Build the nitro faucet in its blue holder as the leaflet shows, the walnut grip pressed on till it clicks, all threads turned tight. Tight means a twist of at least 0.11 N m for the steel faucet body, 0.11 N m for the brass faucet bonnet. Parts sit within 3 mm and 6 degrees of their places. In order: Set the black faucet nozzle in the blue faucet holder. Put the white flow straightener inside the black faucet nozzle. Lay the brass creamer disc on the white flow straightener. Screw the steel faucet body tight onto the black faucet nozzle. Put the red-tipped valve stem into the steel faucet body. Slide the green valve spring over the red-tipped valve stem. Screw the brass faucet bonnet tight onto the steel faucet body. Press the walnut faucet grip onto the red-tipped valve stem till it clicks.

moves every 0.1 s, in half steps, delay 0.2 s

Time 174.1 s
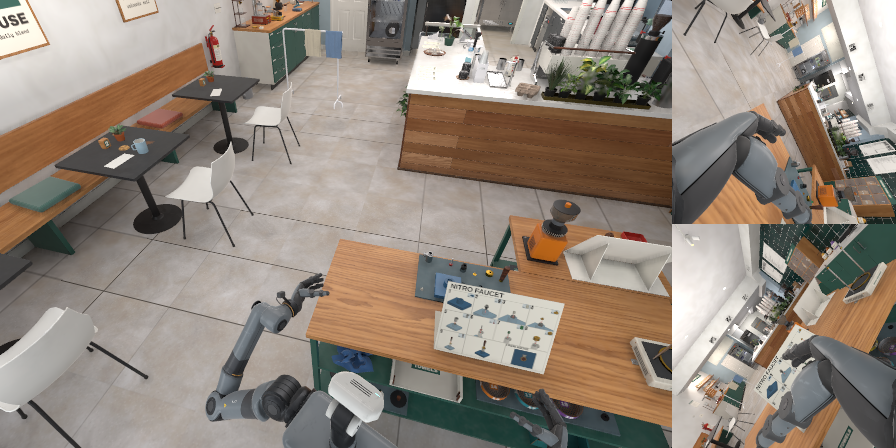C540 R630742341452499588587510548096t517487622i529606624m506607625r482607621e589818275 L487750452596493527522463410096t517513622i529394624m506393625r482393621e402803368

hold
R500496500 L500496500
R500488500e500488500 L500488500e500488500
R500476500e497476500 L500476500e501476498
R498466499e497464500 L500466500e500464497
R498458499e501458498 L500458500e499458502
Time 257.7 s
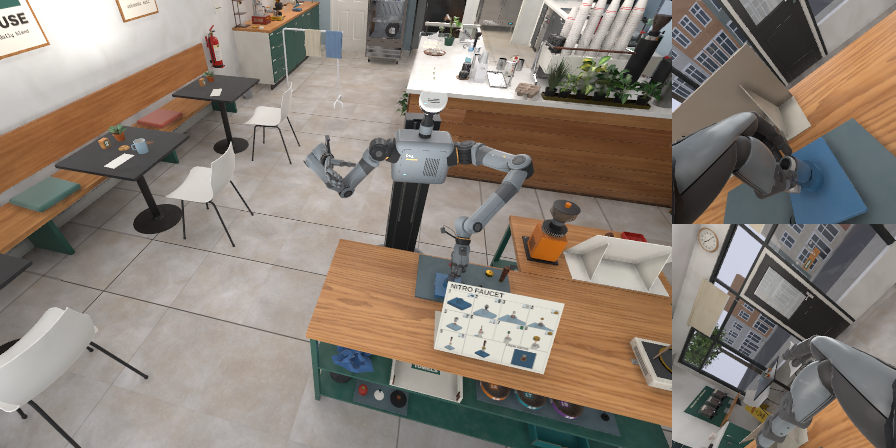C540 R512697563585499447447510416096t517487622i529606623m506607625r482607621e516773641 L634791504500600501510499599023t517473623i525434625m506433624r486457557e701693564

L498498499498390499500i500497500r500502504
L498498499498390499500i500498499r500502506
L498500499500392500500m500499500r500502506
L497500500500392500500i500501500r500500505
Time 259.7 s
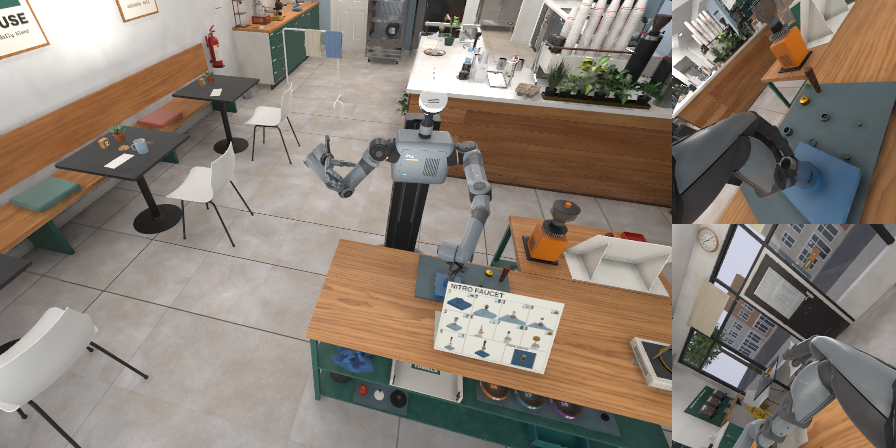C540 R512697563585499447447510416096t517487622i529606623m506607625r482607621e516773641 L634791503499600500422500437019t517471623i525436625m506435624r487460561e663718554

L499498502500606500500t499494499i500505499m500503499r500499498
L499498502501606498500t499493499r500499498
L500498503501606498500r500499498
L500500503501606498500t500493498e563452517
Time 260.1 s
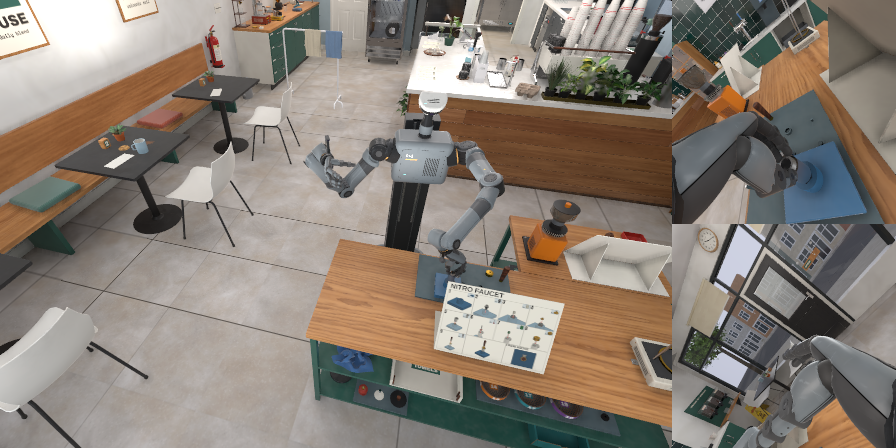C540 R512697563585499447447510416096t517487622i529606623m506607625r482607621e516773641 L634791503499600500401499513019t517471623i525436624m506435624r487459559e674707554

L500500503500606500500r500499499
L500500503500606500500
L502502504500606500500
L502502504500604500500
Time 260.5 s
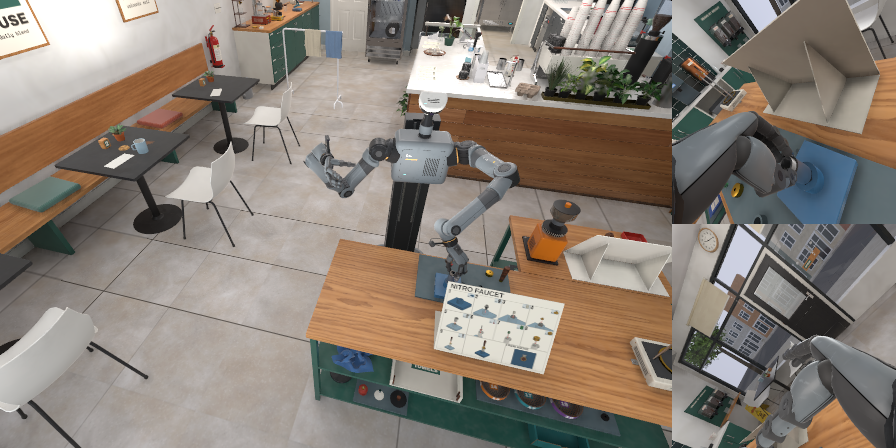C540 R512697563585499447448510416096t517487622i529606623m506607625r482607621e516773641 L634791504500600500442500581018t517471623i525437625m506435624r486457557e688697557

L502502501500590500500
L502504501500578500500e530484521
L503502500502566501500t500495499i500503499m500502499
L501502498502538501500t500498500i500501500m500501500
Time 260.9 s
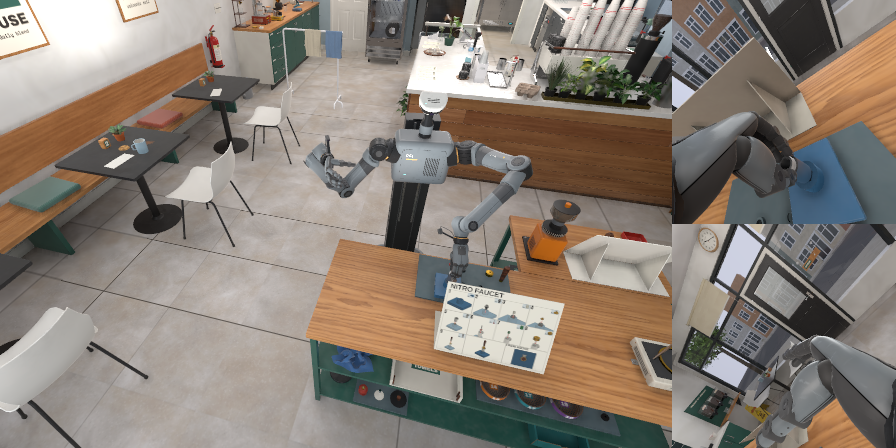C540 R512697563585499447448510416096t517487622i529606623m506607625r482607621e516773641 L634791504500600500515500599018t517471623i525437625m506435624r486457557e702693564

L502502497500504500500t500501500i500499500m500499500
L503502500502464501500t500501500i500499500e495508494
L500502500502434501500t500502500i500498500m500498500
L500500497500418500500t500503500i500498500m500498500
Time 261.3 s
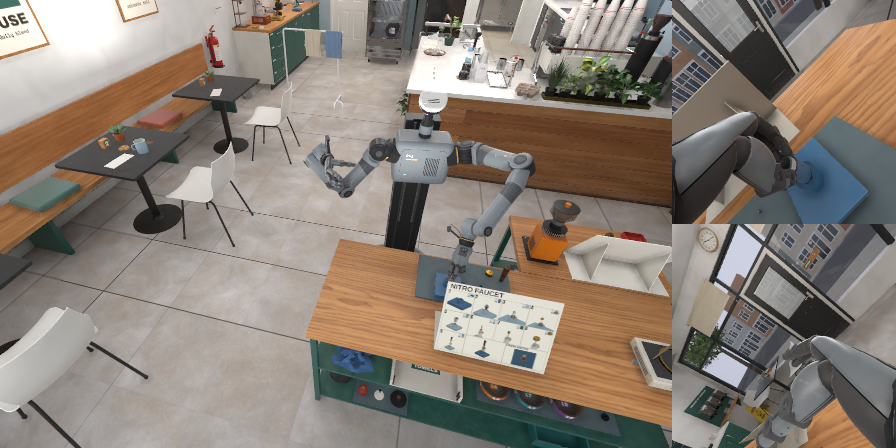C540 R512697563585499447447510416096t517487622i529606623m506607625r482607621e516773641 L634791504500600500543500590020t517471623i525436625m506435624r486457557e705692566

L498498496500404500500i500497500m500497500
L498498496499394502500m500499500e431514466
L500498497500392500500i500497500m500499500r500501501
L500496497498392499500t500501500i500498500r500501505
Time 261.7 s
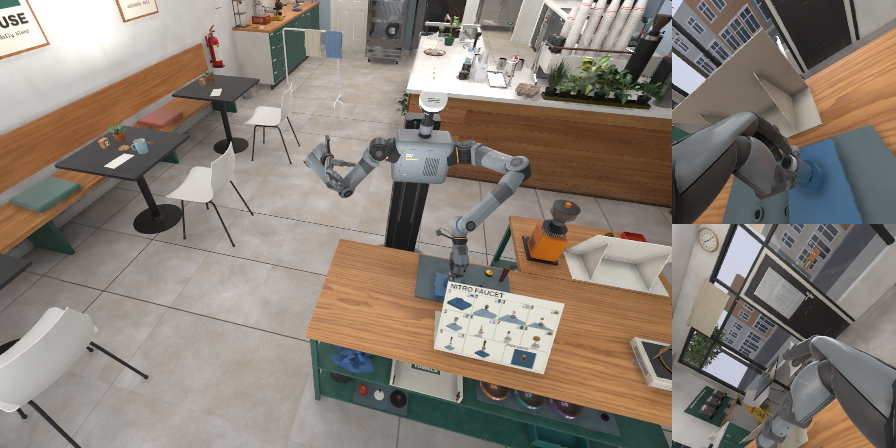C540 R512697563585499447447510416096t517487622i529606623m506607625r482607621e516773641 L634791504500600501486499599026t517474623i525433625m506432624r486457557e698694562

L498498499500390500500i500499500r500503507
L499500502500390500500r500502507
L499502502500392500500
L499502502500394500500r500500503
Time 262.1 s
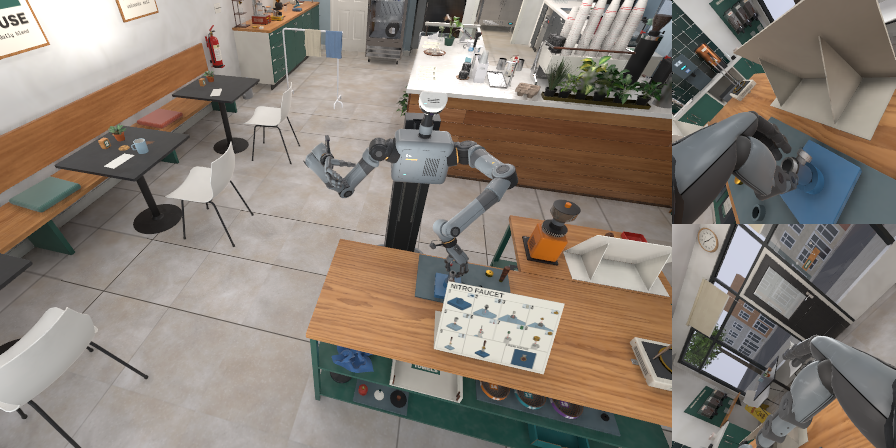C540 R512697563585499447447510416096t517487622i529606623m506607625r482607621e516773641 L634791503499600500418500557028t517475623i526430625m506431624r487459561e682700555

L500500500502394501500
L500500500500394503500t500496500i500505500m500504500
L503502500499394502500m500505500
L504500501500412500500t500496500i499506500m500505500
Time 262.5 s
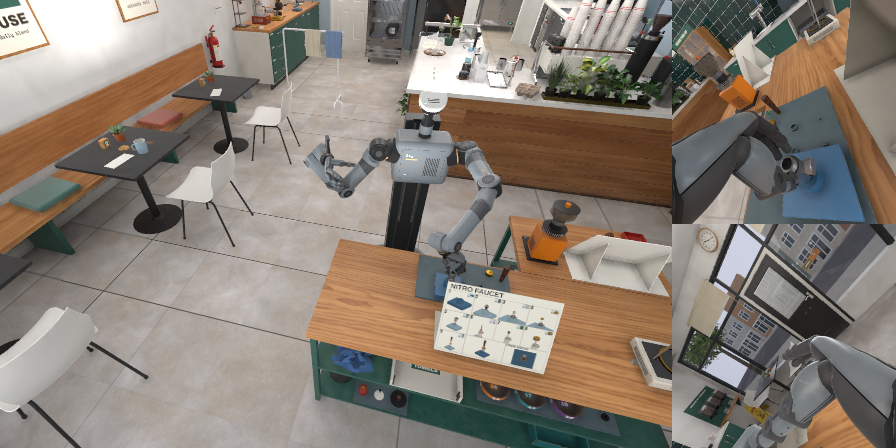C540 R512697563585499447447510416096t517487622i529606623m506607625r482607621e516773641 L634791504500600500402500478028t517475623i526430625m506431624r487460566e668711553

L503500500500454500500t500496500i500501500m500505500
Lt501498499i500502499m500500499
Lt501494499i500503499m500501499r500500498
Lt501496499m500500499r500500497
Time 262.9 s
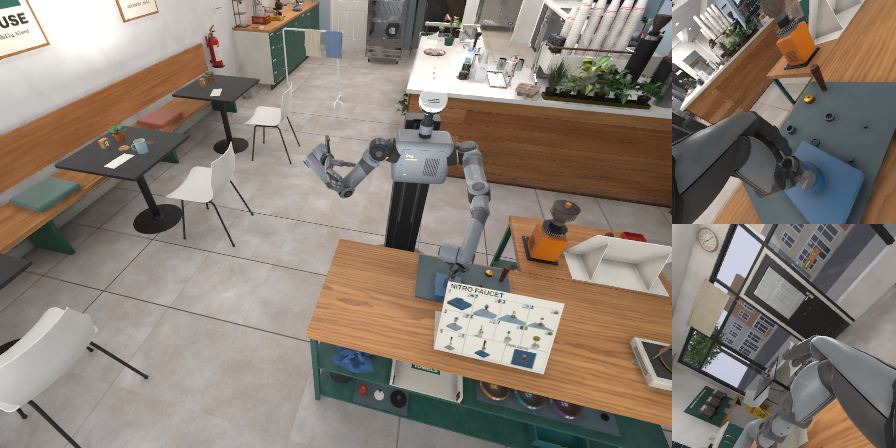C540 R512697563585499447447510416096t517487622i529606623m506607625r482607621e516773641 L634791504500600501433500426020t516472624i525435625m506436625r487460567e661720554

Lt501495499m500502500r500500497
Li500504499r500500497
Lt501495499r500500497
Lm500502499r500500497
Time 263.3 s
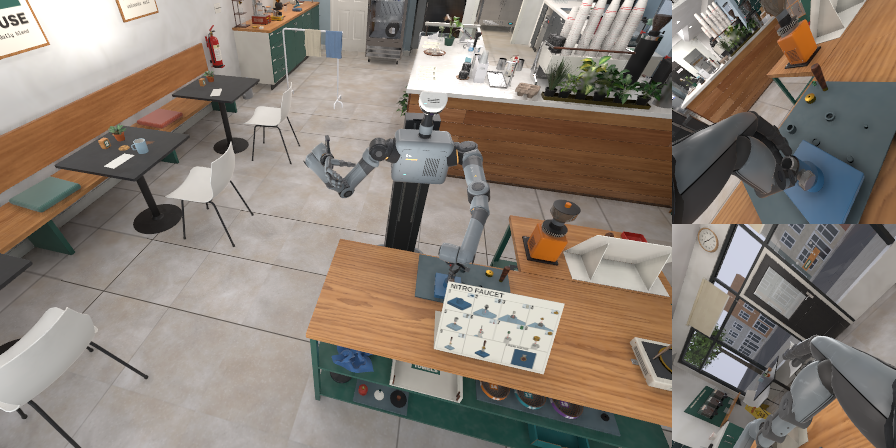C540 R512697563585499447447510416096t517487622i529606623m506607625r482607621e516773641 L634791503500600500433500426019t517471623i525435625m506436624r487460564e661720554

L503500500t501494499
Lr500499498
hold
hold
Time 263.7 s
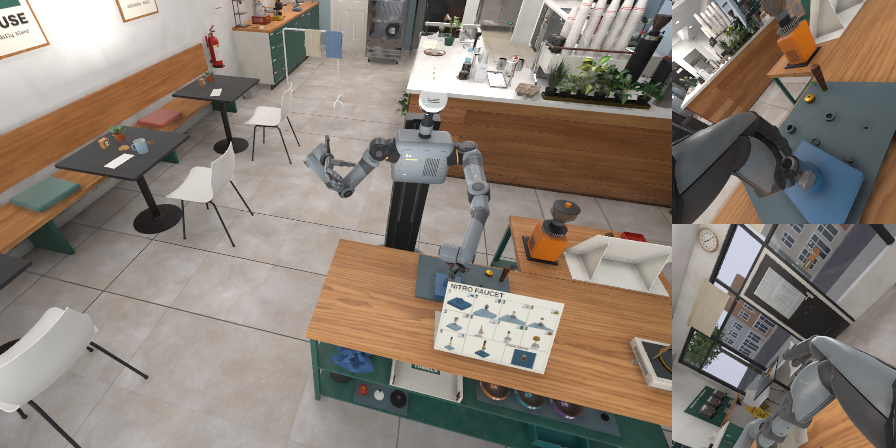C540 R512697563585499447447510416096t517487622i529606623m506607625r482607621e516773641 L634791503500600500433500426019t517471623i525436625m506437624r487460560e661720554

L500500500500546500500
L498500499500592500500
L499500502500606497500r500499499
L499500502500606497500t501493498i500505499
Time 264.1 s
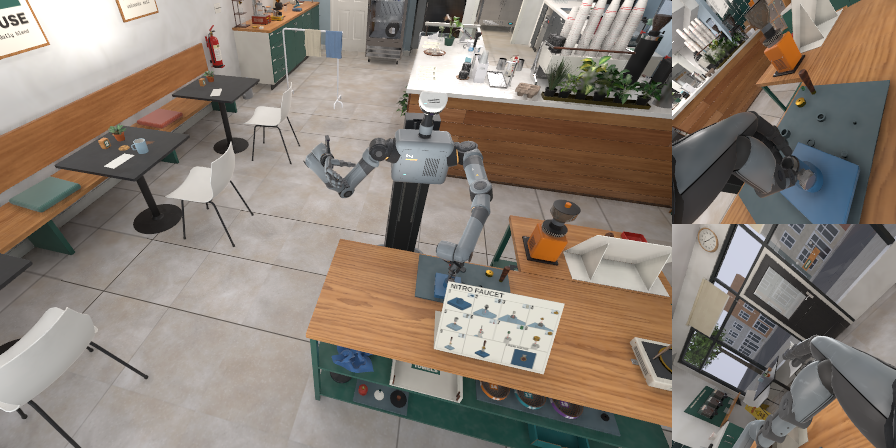C540 R512697563585499447447510416096t517487622i529606623m506607625r482607621e516773641 L634791503499600500417499444018t517471623i525436625m506437624r487459559e663718554

L500500500501606498500m500502499r500499498
L502500501501606498500
L500500503501606498500
L500500503501606498500
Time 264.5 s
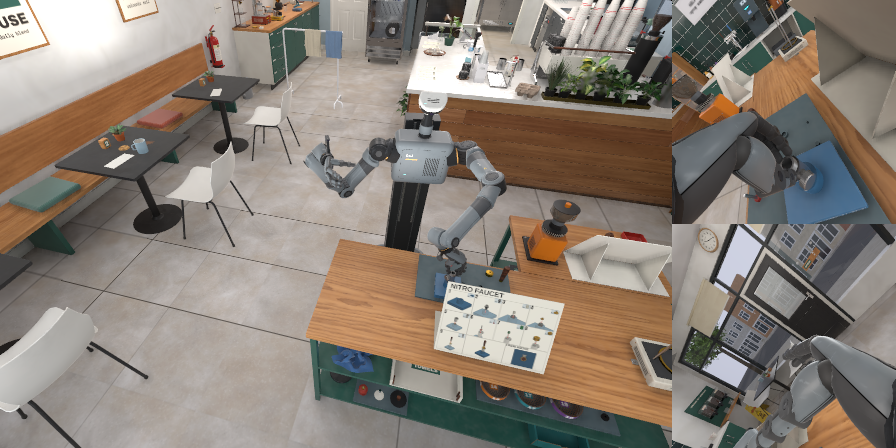C540 R512697563585499447447510416096t517487622i529606623m506607625r482607621e516773641 L634791503500600500403500523018t517471623i525436625m506437624r487458558e674707554

L500500503501606498500
L500500503500606500500e573466529
L500502503502606501500
L500502503502604501500
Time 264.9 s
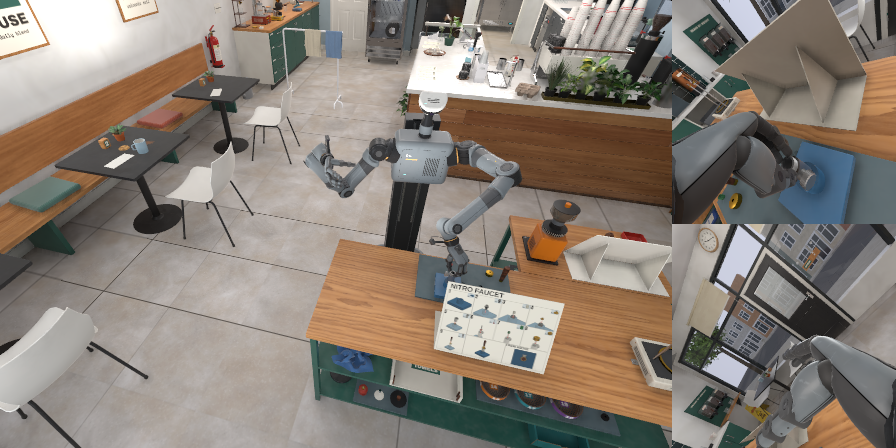C540 R512697563585499447448510416096t517487622i529606623m506607625r482607621e516773641 L634791504500600500450500587018t517471623i525436625m506437623r486458557e688697557

L502502501500590500500
L502504501500578500500e528484519
L500504500500566500500t500495499i500504499m500501500
L501502498500538500500t500498500i500501500
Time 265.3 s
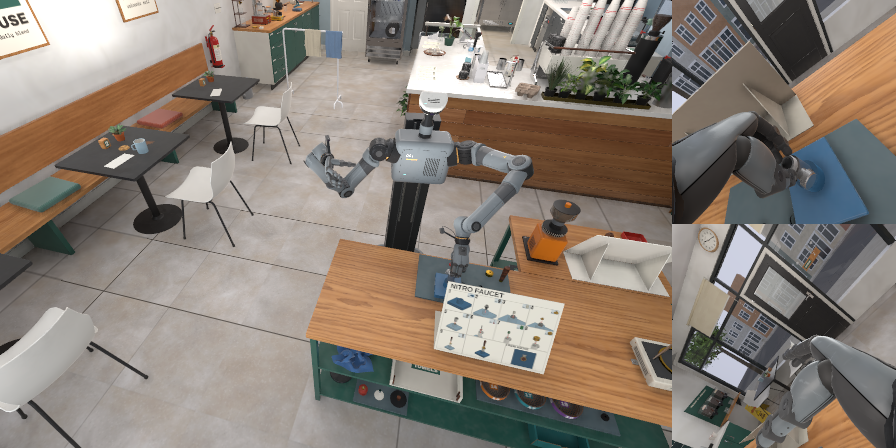C540 R513697563585499447448510416096t517487622i529606623m506607625r482607621e516773641 L634791504500600500522500598018t517471623i525436625m506437623r486458557e703693564

L501502498502504501500t500501500i500499500m500499500
L500504500503466502500t500501500i500499500e495510494
L500502500502434501500t500502500i500498500m500498500
L498500499500416500500t500503500i500498500m500498500
